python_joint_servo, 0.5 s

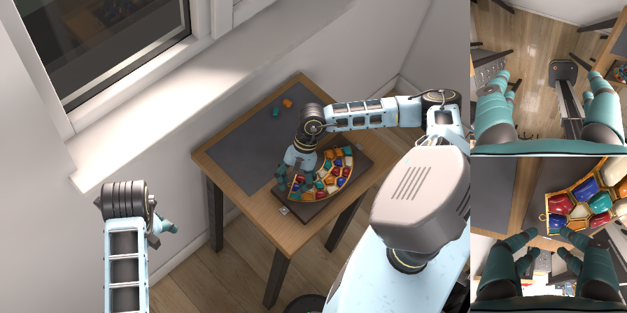R joints 14 62 -39 111 -100 72 17, 356 -224 58, -10 40 -91, -97 -25 0, 31, tips 18 -23 131, 19 24 131, -19 22 131, -19 -22 131. L joints 124 50 -105 101 -67 97 -41, 457 220 390, 0 0 -100, 0 -100 0, 112, tips 19 66 131, 19 -66 131, -19 -66 131, -19 66 131. Torso joints 795. Base. Camera 131 406 1366, 27 -41 -87, -81 -58 2
right.servo_j([0.241, 1.088, -0.679, 1.941, -1.752, 1.258, 0.294])
right.gripper.move(0.031)
right.move_thumb(0.018, -0.023, 0.131)
right.move_index(0.019, 0.024, 0.131)
right.move_middle(-0.019, 0.022, 0.131)
right.move_ring(-0.019, -0.022, 0.131)
left.servo_j([2.158, 0.878, -1.836, 1.758, -1.174, 1.694, -0.715])
left.gripper.move(0.112)
left.move_thumb(0.019, 0.066, 0.131)
left.move_index(0.019, -0.066, 0.131)
left.move_middle(-0.019, -0.066, 0.131)
left.move_ring(-0.019, 0.066, 0.131)
torso.move(0.795)
base.move(0.000, 0.000, 0.000)

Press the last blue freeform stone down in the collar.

right.servo_j([0.271, 1.046, -0.691, 1.891, -1.765, 1.278, 0.278])
right.gripper.move(0.030)
right.move_index(0.019, 0.023, 0.131)
right.move_ring(-0.019, -0.023, 0.131)
left.servo_j([2.156, 0.876, -1.836, 1.755, -1.174, 1.694, -0.716])
